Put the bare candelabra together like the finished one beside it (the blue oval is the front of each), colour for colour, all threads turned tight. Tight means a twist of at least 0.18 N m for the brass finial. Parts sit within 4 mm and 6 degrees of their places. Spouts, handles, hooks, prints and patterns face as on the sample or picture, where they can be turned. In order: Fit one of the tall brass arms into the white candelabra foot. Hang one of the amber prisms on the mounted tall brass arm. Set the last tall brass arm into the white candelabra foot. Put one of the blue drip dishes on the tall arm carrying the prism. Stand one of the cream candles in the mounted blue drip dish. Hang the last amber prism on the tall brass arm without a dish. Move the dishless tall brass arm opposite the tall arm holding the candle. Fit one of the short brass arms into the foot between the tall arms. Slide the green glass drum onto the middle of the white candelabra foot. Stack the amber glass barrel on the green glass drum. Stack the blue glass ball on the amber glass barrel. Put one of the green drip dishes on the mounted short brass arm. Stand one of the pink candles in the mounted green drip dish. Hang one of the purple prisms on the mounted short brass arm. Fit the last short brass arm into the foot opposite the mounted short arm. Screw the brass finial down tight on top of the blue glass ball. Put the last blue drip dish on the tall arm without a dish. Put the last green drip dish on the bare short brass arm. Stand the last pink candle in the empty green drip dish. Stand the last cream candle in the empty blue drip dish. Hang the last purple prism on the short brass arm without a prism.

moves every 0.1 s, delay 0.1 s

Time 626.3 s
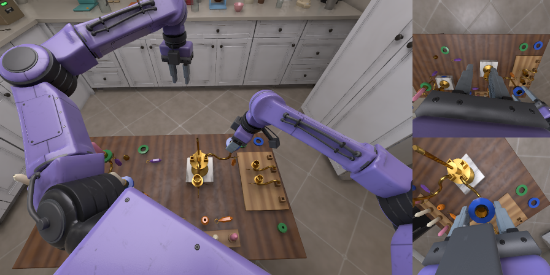C554 R524625332475596512549502587055e599576267 L476590378500600499599500485036e414549324 E529554

R500507499
R500506499
R500505500
Re499506500
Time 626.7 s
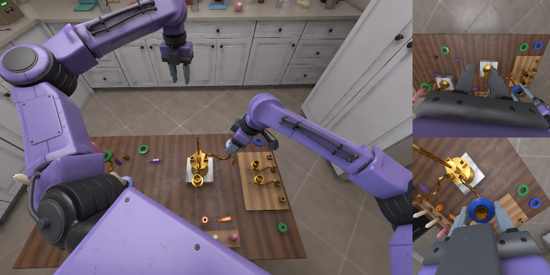C554 R524627332475596512549502587055e599578267 L476590378500600499599500485036e414549324 E529554

hold
hold
hold
hold
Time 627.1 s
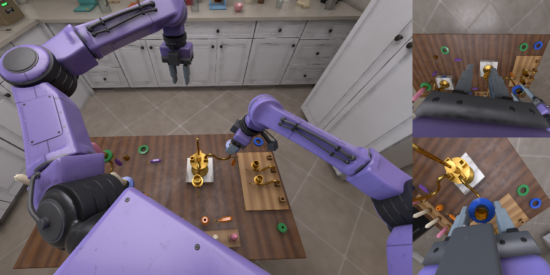C554 R524628332475596512549502587055e598580267 L476591378500600499599500485036e413549324 E529554

R500500500500500500515
hold
hold
hold
R502494499
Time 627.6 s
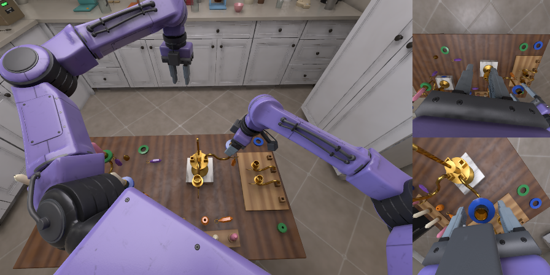C554 R524628332475596512549502587070e598580267 L476591378500600499599500485036e413549324 E529554

R505481497
R508468495500499500500
R509460493500496500500e509481495
R506464487501491501500
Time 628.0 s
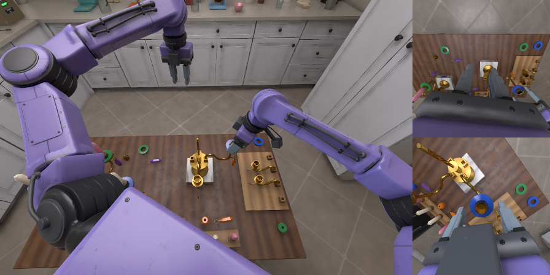C554 R526621331475596512548502588070e600576266 L476591378500600499599500485036e413549324 E529554

R499476477501484503500
R493492465502476504474
R487506453502469506500e514521487
R483517444501465507500e514531485
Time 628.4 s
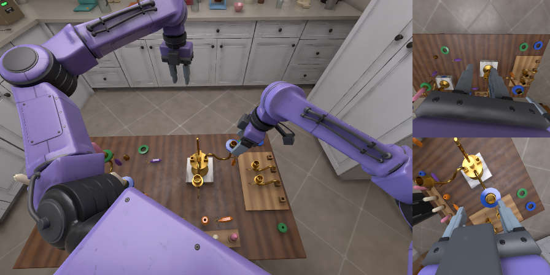C554 R526614322469595508530501596055e604573263 L476590378500600499599500485036e414549324 E529554

R481524438500463507500e513535484
R480529436500462507500e508534486
R479532434499462508500e504535487
R479534433498462508500e501536488
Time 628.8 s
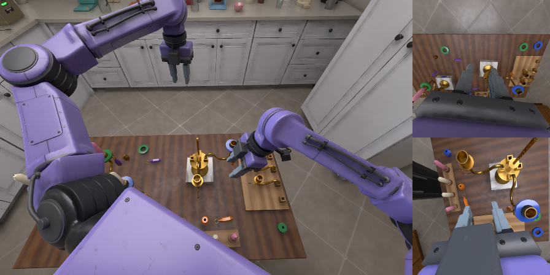C554 R519621302461592494487501599044e608584258 L476590378500600499599500485036e413549324 E529554

R479536433497462507500e497536490
R480537433497462507500e493535492
R481539434496462506500e489535494
R483541436495463506500e485535496
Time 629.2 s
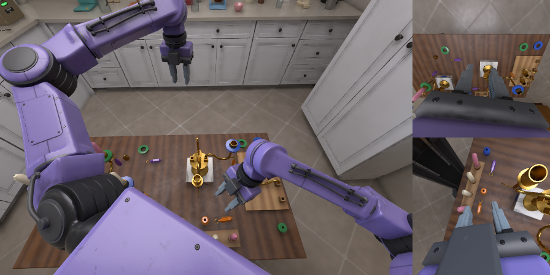C554 R513634279461588474445500584044e608596254 L476590378500600499599500485036e413549324 E529554

R484543440495464505500e481534498
R487543449495467505500e480531498
R491539463496474504500e482526498
R496531478497482502500e486519498
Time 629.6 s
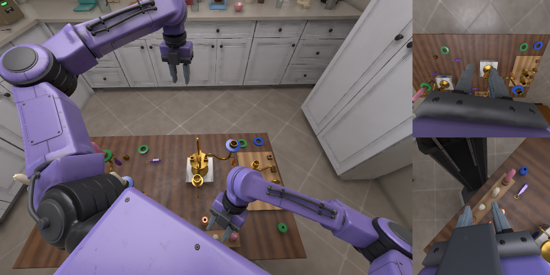C554 R508648260471584454416500554044e602607253 L476590378500600499599500485036e414549324 E529554

R499518490
hold
hold
R500500500
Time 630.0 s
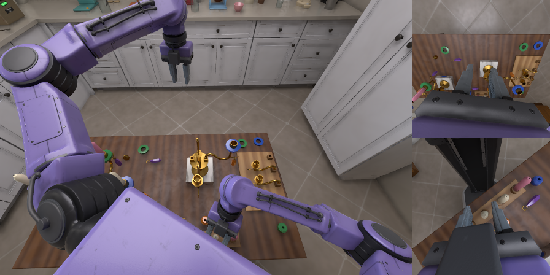C554 R507654256475583449410500544044e598612252 L476590378500600499599500485036e414549324 E529554

hold
R500501500
R500511502
R500523504
R500533503e494517490
R500537502e493519487
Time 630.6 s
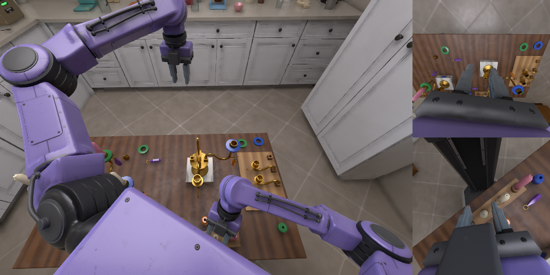C554 R507658257475583450410500544044e598614252 L476590378500600499599500485036e414549324 E529554

R500533500e494517488
R500527500e495513490
R500517500
hold
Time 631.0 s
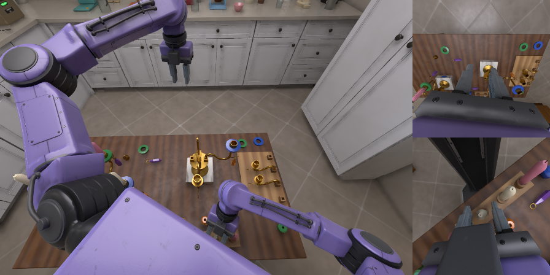C554 R507669257475583449410500544044e596619248 L476590378500600499599500485036e414549324 E529554

hold
hold
R500500499500500500460
R500500499500500500460
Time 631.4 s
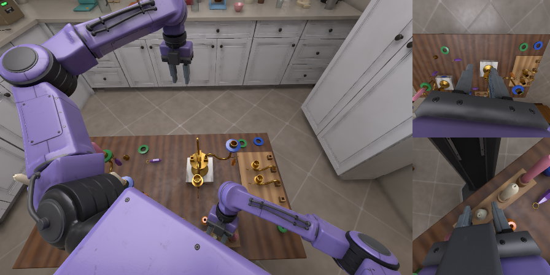C554 R507671257475583449410500544044e595620247 L476590378500600499599500485036e414549324 E529554

R500500500500500500474
hold
R501500500
hold
hold
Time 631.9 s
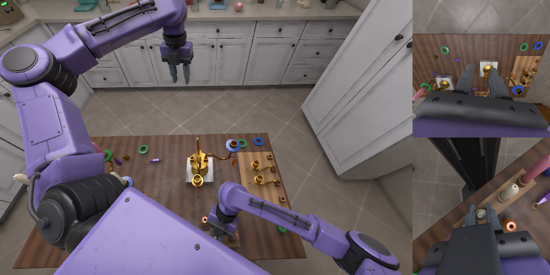C554 R507671257475583449410500544022e595620247 L476590378500600499599500485036e414549324 E529554

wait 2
R500489500
R500476500
R500462503e506483513
R501454507500501500500e507478515
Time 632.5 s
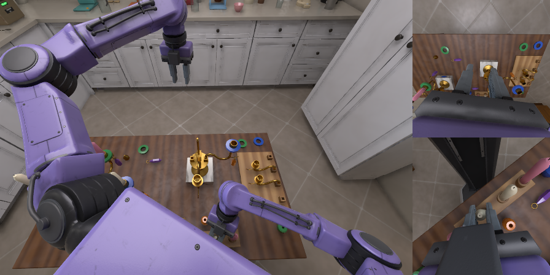C554 R507668257475583450410500544022e596619248 L476590378500600499599500485036e414549324 E529554

R504448520499503501500e508472518
R508444533499505501500e508465521
R511442545499506501500e507462522
R513443552500506501500e504461522
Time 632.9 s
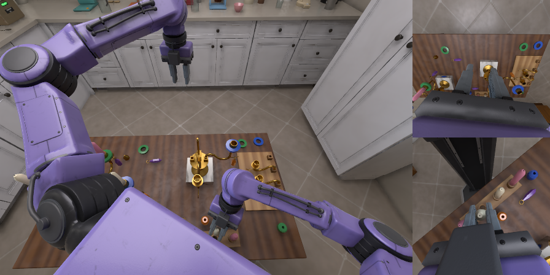C554 R508652263473583450412500547022e599610254 L476590378500600499599500485036e414549324 E529554

R513445555500506501500e501461521
R513446557500506501500e498461520
R513447558500507501500e494461520
R514449559500507501500e491462519
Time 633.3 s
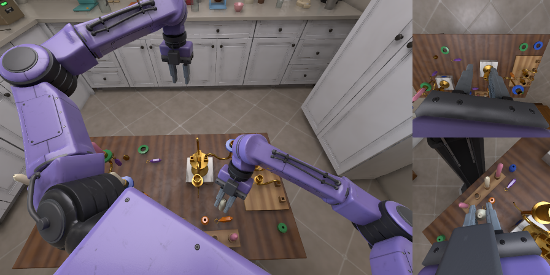C554 R512632281469582452415499553022e599596262 L476590378500600499599500485036e414549324 E529554

R515450560500507501500e489460518
R515451561500507501500e484462518
R515452562500507501500e479462518
R514455562501507501500e474462519
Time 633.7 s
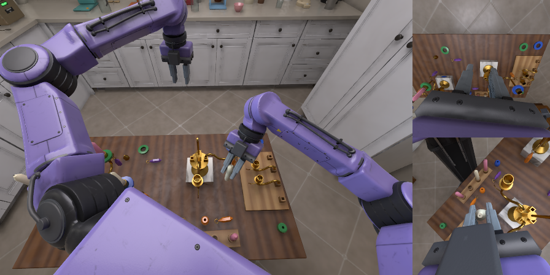C554 R517615301464582454420498560022e596583268 L476590378500600499599500485036e413549324 E529554

R513461558501507500500e470466517
R512471552501507500500e468473516
R509486540501506500500e474485511
R506501528501505500500e481496508
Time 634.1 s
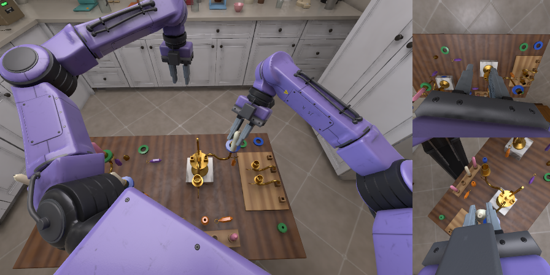C554 R522601321460581457425498566022e586571274 L476590378500600499599500485036e414549324 E529554

R503506515e490502504
R502506506
hold
R500501500500500500500
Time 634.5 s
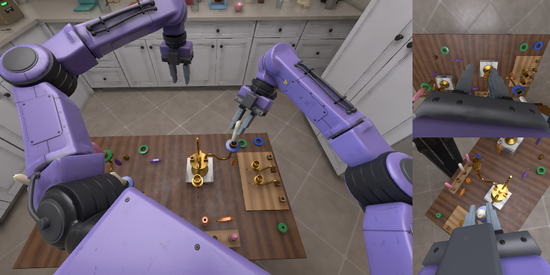C554 R523601329458581460428497569022e581570276 L476590378500600499599500485036e414549324 E529554

hold
hold
hold
R501501500
R501503500
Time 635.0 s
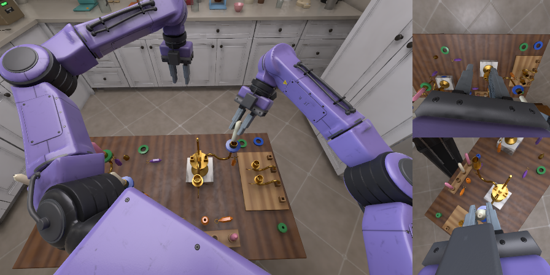C554 R523602329458581460428497569022e581570276 L476590378500600499599500485036e414549324 E529554

R502505500500500501500
R502507500
R502507500
R501507500
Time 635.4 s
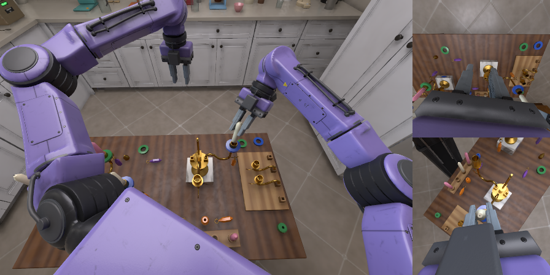C554 R524603329458581460428497569022e581571276 L476590378500600499599500485036e414549324 E529554

R500507500
R499507500
R499507500
R500507500
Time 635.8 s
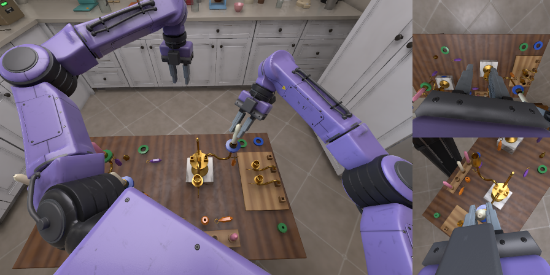C554 R524606329458581460428497569022e582573276 L476590378500600499599500485036e414549324 E529554

R500507499
R500507499
R500507499
R500508500
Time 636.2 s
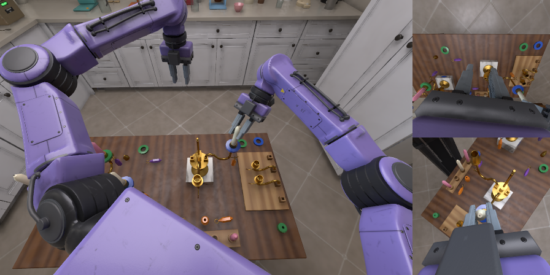C554 R524608329458581460428497569022e582574276 L476590378500600499599500485036e413549324 E529554

R499508500
R499509500
R499509500
R499510500
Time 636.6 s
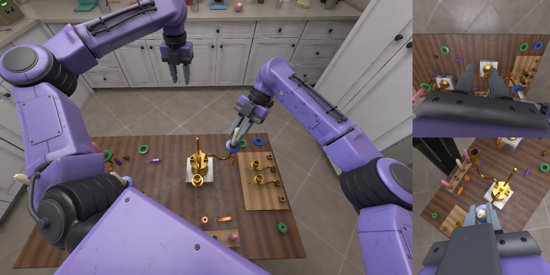C554 R523610329458581460428497569022e582575276 L476590378500600499599500485036e414549325 E529554

R499510500
R499511500
R499511500
R499511500
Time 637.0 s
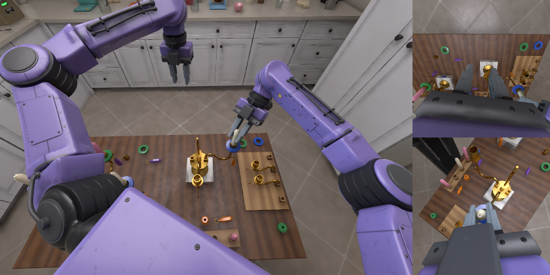C554 R523613329458581460428497569022e582576276 L476590378500600499599500485036e413549325 E529554

R499510500
R499510500
R499510500
R499512500e499510500
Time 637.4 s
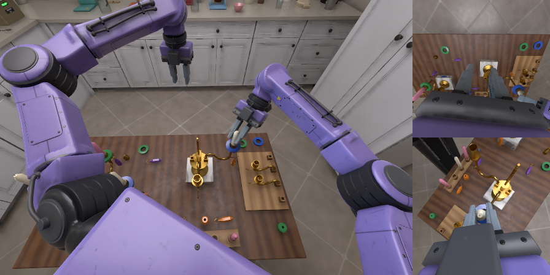C554 R523614329457581460428496569022e582578276 L476590378500600499599500485036e413549325 E529554

R499500501500500500500
hold
hold
hold
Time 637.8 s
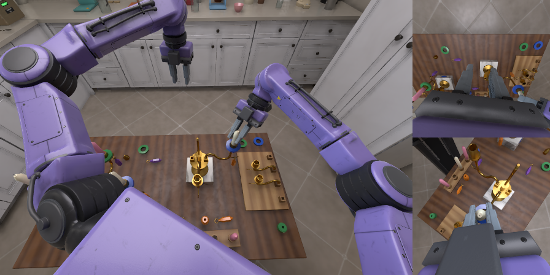C554 R523614329457581459428496569022e582578276 L476590378500600499599500485036e414549324 E529554

R500501500
hold
hold
R500503500500500499500
R500505500
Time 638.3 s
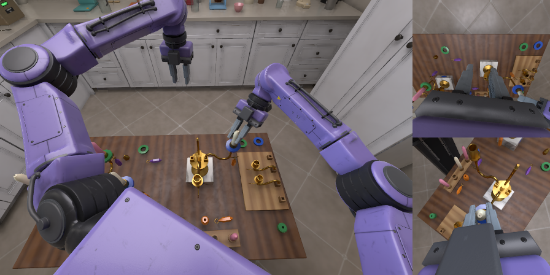C554 R523614329457581460428496569022e582578276 L476590378500600499599500485036e414549324 E529554

R500507500
R499510500
R499512500
R498514500
R498516500500500498500
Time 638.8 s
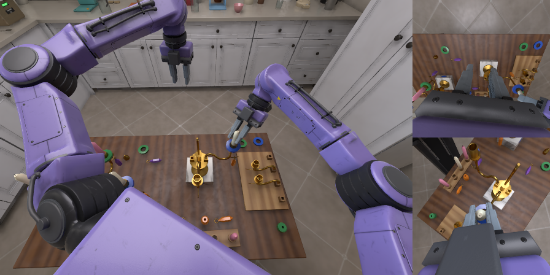C554 R523615330457581460428496569022e582578276 L476590379500600499599500485036e413549325 E529554

R497518500
R497521500
R497522501
R499501503500500500500
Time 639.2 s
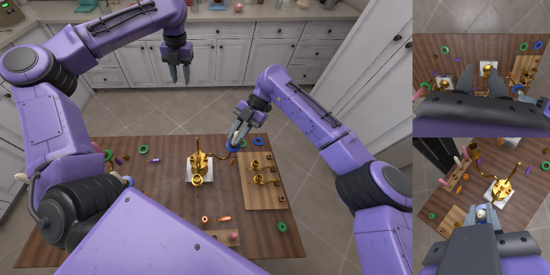C554 R524615330457581460428496570022e581579277 L476590379500600500599500485036e413549326 E529554

hold
hold
hold
hold
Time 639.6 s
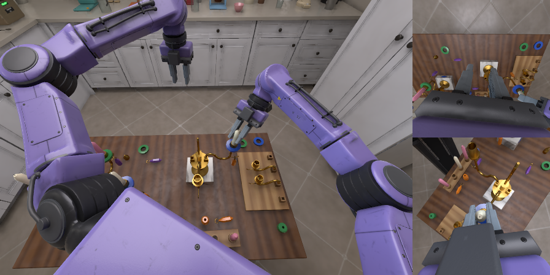C554 R524615329457581460428496569022e582578275 L476590378500600499599500485036e414549324 E529554

R501501500 L501500499
hold
R501501501500500500512
hold
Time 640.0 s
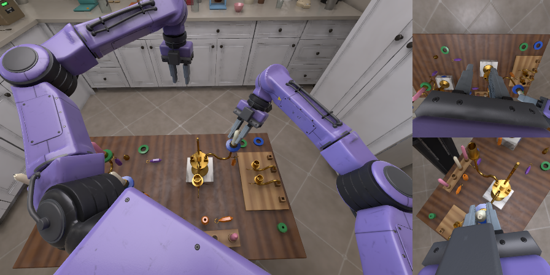C554 R524615330456581460428496570022e582578276 L476590378500600499599500485036e414549325 E529554

hold
L500500500
R500498500 L499500500
R505489505
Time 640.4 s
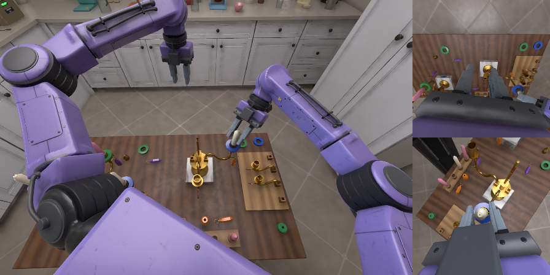C554 R524615330456581460428496570034e582578275 L476590378500600499599500485036e414549324 E529554

R510479510
R516470515
R517467515
R515467511501500499500
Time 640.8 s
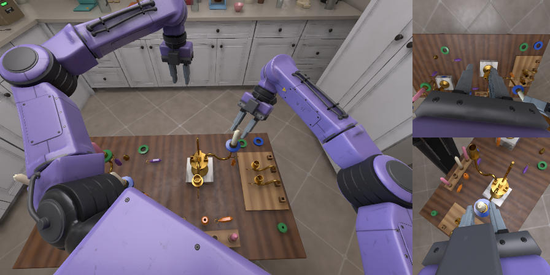C554 R527608333456581460428496570034e580574276 L476590378500600499599500485036e413549324 E529554

R513470504503500496500
R511472493508500491500e518483493
R510476483513500486500e534485486
R508484473518500481500e543489481
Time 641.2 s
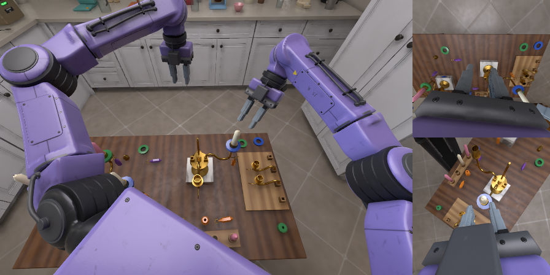C554 R532598334462585464428497569034e579566276 L476590378500600499599500485036e414549324 E529554

R508495467520500478500
R507506462522500476500
R506514462521500477500
R505516465516499482500
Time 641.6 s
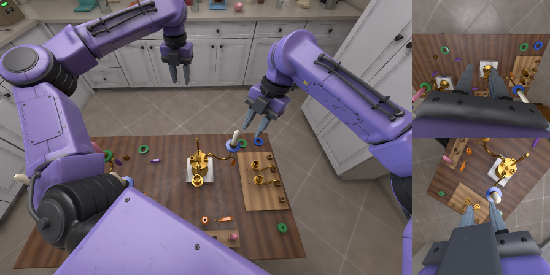C554 R534597323485598487428498569034e594563269 L476591378500600499599500485036e413549324 E529554

R504515471511499487500
R503509482
R501504492502500497500
R501501498
